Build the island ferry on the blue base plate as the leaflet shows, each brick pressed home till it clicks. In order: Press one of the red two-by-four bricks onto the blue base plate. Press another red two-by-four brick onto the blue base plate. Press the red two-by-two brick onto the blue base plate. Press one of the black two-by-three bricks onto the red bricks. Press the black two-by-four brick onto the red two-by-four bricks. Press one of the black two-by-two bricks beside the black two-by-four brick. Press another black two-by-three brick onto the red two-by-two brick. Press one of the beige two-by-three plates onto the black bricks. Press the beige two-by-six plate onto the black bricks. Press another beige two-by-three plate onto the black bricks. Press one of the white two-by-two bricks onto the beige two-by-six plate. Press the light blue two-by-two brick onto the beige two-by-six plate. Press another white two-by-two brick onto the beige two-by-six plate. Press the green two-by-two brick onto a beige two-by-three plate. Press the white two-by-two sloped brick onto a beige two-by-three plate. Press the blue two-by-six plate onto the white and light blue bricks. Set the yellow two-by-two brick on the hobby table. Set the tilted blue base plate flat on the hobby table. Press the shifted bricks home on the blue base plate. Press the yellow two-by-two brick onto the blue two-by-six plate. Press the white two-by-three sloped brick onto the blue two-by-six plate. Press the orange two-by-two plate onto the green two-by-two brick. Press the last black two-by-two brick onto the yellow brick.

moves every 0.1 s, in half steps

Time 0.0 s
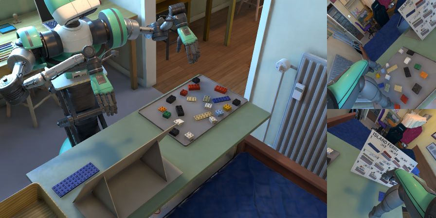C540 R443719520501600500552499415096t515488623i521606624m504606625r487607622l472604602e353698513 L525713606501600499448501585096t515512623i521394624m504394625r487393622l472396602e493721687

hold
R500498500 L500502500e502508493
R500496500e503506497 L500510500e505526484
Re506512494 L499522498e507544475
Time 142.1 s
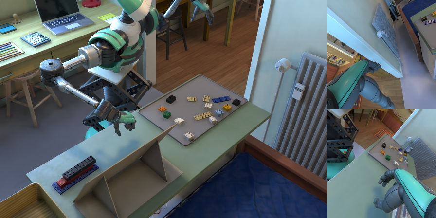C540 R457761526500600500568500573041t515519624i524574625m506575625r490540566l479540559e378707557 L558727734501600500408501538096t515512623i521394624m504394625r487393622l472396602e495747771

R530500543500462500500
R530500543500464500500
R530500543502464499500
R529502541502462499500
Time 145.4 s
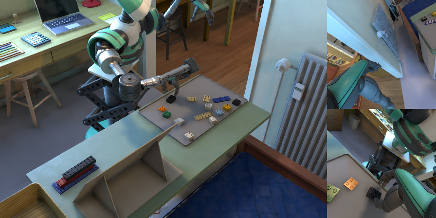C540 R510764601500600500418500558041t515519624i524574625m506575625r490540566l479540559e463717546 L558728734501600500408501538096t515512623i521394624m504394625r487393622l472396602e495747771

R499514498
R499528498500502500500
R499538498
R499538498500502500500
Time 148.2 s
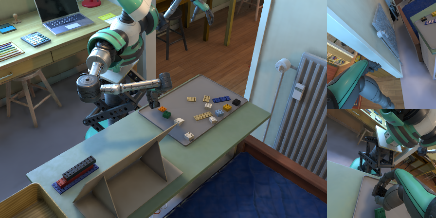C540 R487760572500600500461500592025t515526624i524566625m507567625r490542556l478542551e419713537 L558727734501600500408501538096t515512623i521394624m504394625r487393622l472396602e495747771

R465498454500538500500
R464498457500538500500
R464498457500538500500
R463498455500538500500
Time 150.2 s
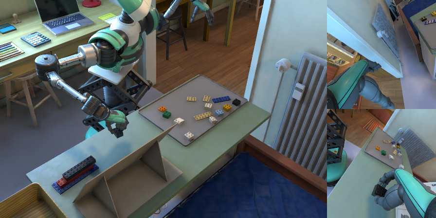C540 R448759523500600501586499550025t516526624i524566625m507566625r490543556l478542551e370706565 L558728734501600500408501538096t515512623i521394624m504394625r487393622l472396602e495747771

R463498455498538501500
R463498455498538501500
R465498454500540500500
R466498456500540500500
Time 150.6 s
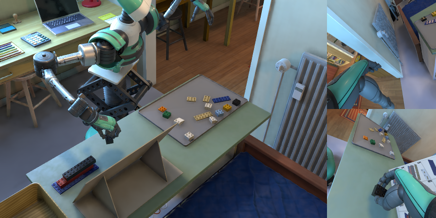C540 R440759513500600500597500523025t516526624i524566625m507566625r490543556l478542551e367704569 L558727734501600500408501538096t515512623i521394624m504394625r487393622l472396602e495747771

R463498455498538501500
R463498455498538501500
R465498454500538500500
R466500456500538500500
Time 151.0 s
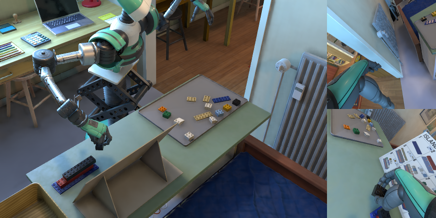C540 R432759503500600500600500495025t516526624i524566625m507566625r490543556l478542551e366703572 L558727734501600500408501538096t515512623i521394624m504394625r487393622l472396602e495747771

R464500457498538501500
R463498455498538501500
R463498455498538501500
R465498454498538501500
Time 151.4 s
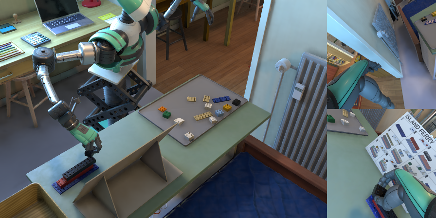C540 R424759493500600500594500466025t516526624i524566625m507566625r490543556l478542551e366701573 L558727734501600500408501538096t515512623i521394624m504394625r487393622l472396602e495747771

R465498454498538501500
R460498452498538501500
R456498446500538500500
R448500434500536500500
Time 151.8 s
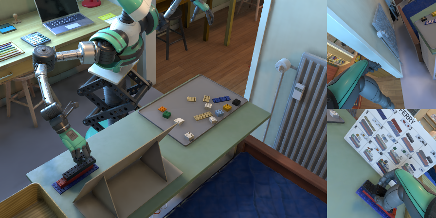C540 R415758482501600500581500441025t516526624i524566625m507566625r490543556l478542551e367699572 L558727734501600500408501538096t515512623i521394624m504394625r487393622l472396602e495747771

R441502422498532501500
R438504421498520501500
R442508428498508501500
R455518443
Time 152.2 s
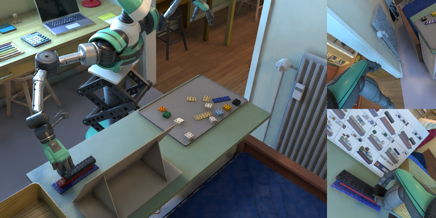C540 R403759466501600500570499429025t516526624i524566625m507566625r490543556l478542551e372702564 L558727734501600500408501538096t515512623i521394624m504394625r487393622l472396602e495747771

R469524459
R483526480
R494524495
R498514501500502500500
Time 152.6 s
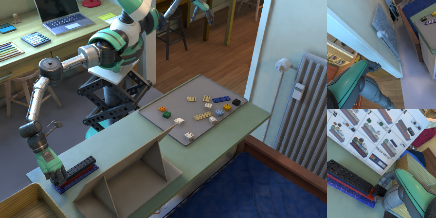C540 R398765461501600499570499429025t516526624i524566625m507566625r490543556l478542551e376707559 L558727734501600500408501538096t515512623i521394624m504394625r487393622l472396602e495747771

hold
hold
R504506505500498500500
R505512511
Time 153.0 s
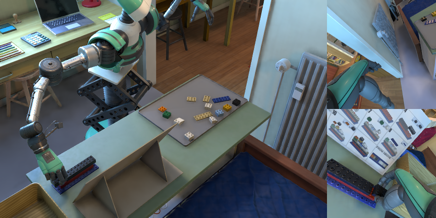C540 R399766461501600500570499429025t516526624i524566625m507566625r490543556l478542551e376707559 L558727734501600500408501538096t515512623i521394624m504394625r487393622l472396602e495747771

R503510510
R502506506
R501506502
R500506500
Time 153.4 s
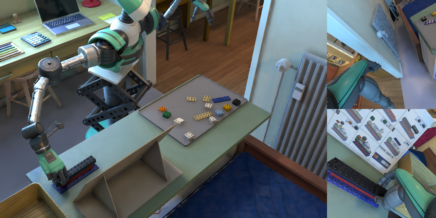C540 R399768462501600500570499429025t516526624i524566625m507566625r490543556l478542551e375707560 L558727734501600500408501538096t515512623i521394624m504394625r487393622l472396602e495747771

hold
hold
R500504500t506540482i497478492m498481492
R500508500t506542480i496477491m498480491
R500512500
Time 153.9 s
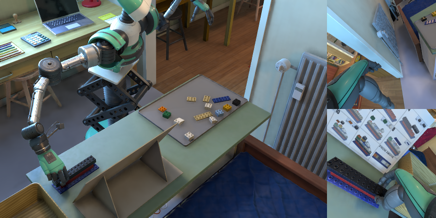C540 R399768463501600499570499429025t515526624i523566625m505566625r490543556l478542551e375708560 L558728734501600500408501538096t515512623i521394624m504394625r487393622l472396602e495747771

R500516500
R498520501
R498520501
R498522501
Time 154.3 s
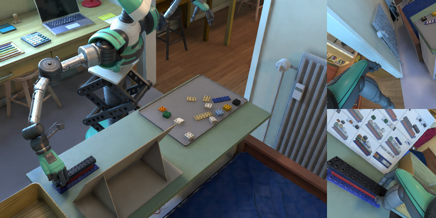C540 R399769463502600499570498429025t514526624i522566625m504566625r490543556l478542551e375708560 L558728735501600500408501538096t515512623i521394624m504394625r487393622l472396602e495747771

R498526501
R499504496500500500500t506542480m501480491
R499502496502500501500
hold
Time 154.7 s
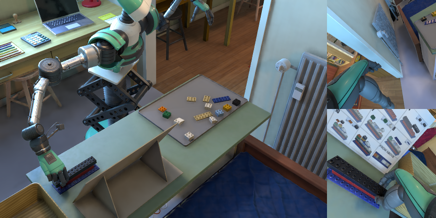C540 R399769462502600499570498429025t515526624i522566625m505566624r490543556l478542551e375708560 L558728734501600500408501538096t515512623i521394624m504394625r487393622l472396602e495747771

hold
hold
hold
R498502501501498502500t503533487i499482494m501485494
R498500501t501512497i500494498m500495498
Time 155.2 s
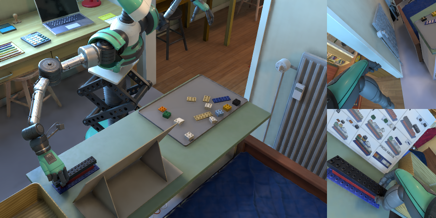C540 R399769462501600499571499429025t515526624i522566625m505566624r490543556l478542551e375708560 L558727734501600500408501538096t515512623i521394624m504394625r487393622l472396602e495747771

Rt500499500i500501500m499500500
R500500500t500499500i499501500m499501500
Rt500499500i499502500m500502500
R500496500t500499500i500502500m500502500
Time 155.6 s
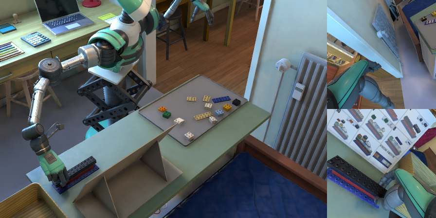C540 R399769463501600500571499430030t515523624i522568625m505568625r490543556l478542551e375708560 L558727734501600500408501538096t515512623i521394624m504394625r487393622l472396602e495747771

R500482500t500495499i500506500m500506500r500499501l500499501
R500468500t500494499i501506500m501507500r500499502l500498504
R500464500t500496500i501504500m501505501r500498506l500499503
R500468500t500499501i502501500r500499504l501499506
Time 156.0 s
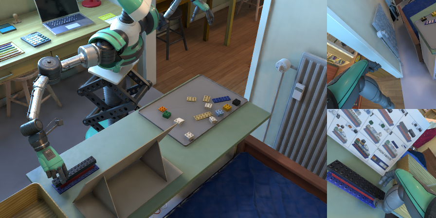C540 R399763462501600499571499430042t515518624i523574625m505575625r490541559l478540554e375706560 L558727734501600500408501538096t515512623i521394624m504394625r487393622l472396602e495747771

R500482500t500501501i501500500m501500501r500497504l501499504
R500494500r500498504l501499504
Rl500500502
Rl500500502
Rr500501501
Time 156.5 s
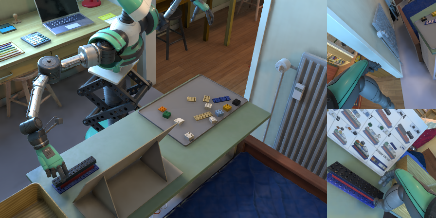C540 R399761462501600500571499430040t515519625i523574625m506575626r490539564l478539559e375705560 L558727734501600500408501538096t515512623i521394624m504394625r487393622l472396602e495747771

Rt500497500i500505501m500496498r500501501
Rt500488501i498515502m499482487r500501501
Rt500477500i496523500m499470467r500501501
Rt500473499i493524498m500475458
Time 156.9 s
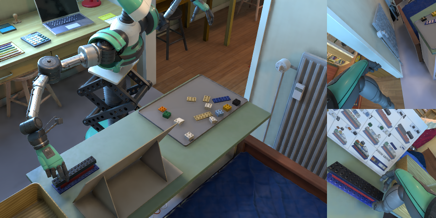C540 R399761462501600500571499430053t515503625i521592627m505550603r490540565l479539560e375705560 L558727734501600500408501538096t515512623i521394624m504394625r487393622l472396602e495747771

Rt500480498i494518497m501487464
Rt500489498m501498480
Ri498503499
Rm500500497
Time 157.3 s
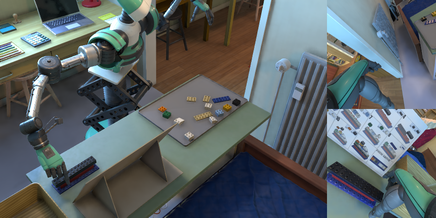C540 R399761462501600500571499430071t515488623i516605624m506544575r490540566l479539560e375705560 L558727734501600500408501538096t515512623i521394624m504394625r487393622l472396602e495747771

R503500503t500503501i499497501
R514500512t500508501i500491501
R528498525t500511501i500489501
R550498539t500512500i500488499
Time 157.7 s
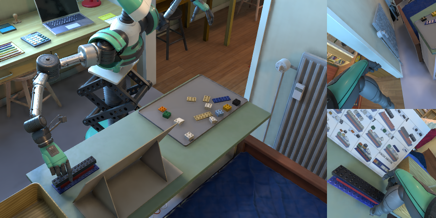C540 R403761466501600499571499429057t515497624i515595625m506544575r490540566l479539560e373704562 L558727734501600500408501538096t515512623i521394624m504394625r487393622l472396602e495747771

R566498553t500510498i500488491
R579500561500496500500t500510492i500486485
R586500568502492499500t501513483i501489484
R588500569502488499500i501490490
